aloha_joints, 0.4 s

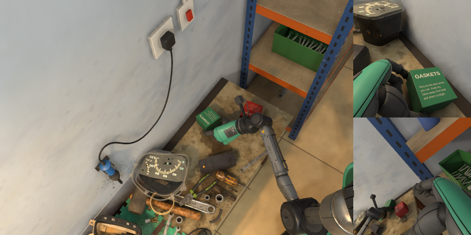R joints 27 17 -3 111 83 -68 23, 524 -51 254, -27 93 -25, 96 28 -1, 96, tips 15 -12 123, 21 106 124, 4 106 125, -13 107 122, -28 104 102. L joints 25 13 4 87 -38 -76 138, 564 482 20, 62 31 -73, 50 -87 5, 44, tips 15 -6 124, 15 -85 125, 6 -45 62, -10 -43 56, -22 -42 51. Torso joints 75. Camera 7 550 1165, 47 5 -88, -12 -99 -12
[0.435, 0.233, 0.075, 1.519, -0.655, -1.319, 2.401, 0.46, 0.015, -0.006, 0.124, 0.015, -0.085, 0.125, 0.006, -0.045, 0.062, -0.010, -0.043, 0.056, -0.022, -0.042, 0.051, 0.464, 0.294, -0.047, 1.934, 1.456, -1.186, 0.409, 1.00, 0.015, -0.012, 0.123, 0.021, 0.106, 0.124, 0.004, 0.106, 0.125, -0.013, 0.107, 0.122, -0.028, 0.104, 0.102, 0.075]

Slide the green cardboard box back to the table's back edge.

[0.563, 0.217, 0.075, 1.368, -0.718, -1.467, 2.552, 0.30, 0.015, -0.022, 0.124, 0.016, -0.069, 0.124, 0.006, -0.045, 0.062, -0.010, -0.043, 0.056, -0.021, -0.041, 0.052, 0.464, 0.294, -0.047, 1.935, 1.456, -1.186, 0.410, 1.00, 0.015, -0.012, 0.123, 0.021, 0.106, 0.124, 0.004, 0.106, 0.125, -0.013, 0.107, 0.122, -0.028, 0.104, 0.102, 0.075]
